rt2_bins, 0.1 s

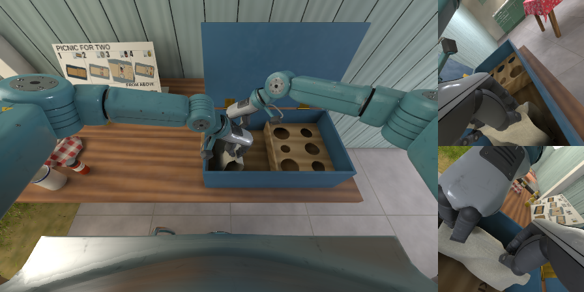R 500 -62 142, 0 0 -100, 18 98 0, 0, tips 21 37 122, 19 51 124, 4 42 122. L 393 -63 141, 0 0 -100, -18 98 0, 0, tips 14 -33 123, 21 -46 124, 4 -48 126. Base. Head 0 57. Camera 113 0 628, 54 0 -84, 0 -100 0

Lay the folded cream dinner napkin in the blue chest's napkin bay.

0 128 118 119 128 128 128 255 128 128 128 128 128 128 128 128 128 128 118 120 128 128 128 255 128 128 128 128 128 128 128 128 128 128 128 128 128 128
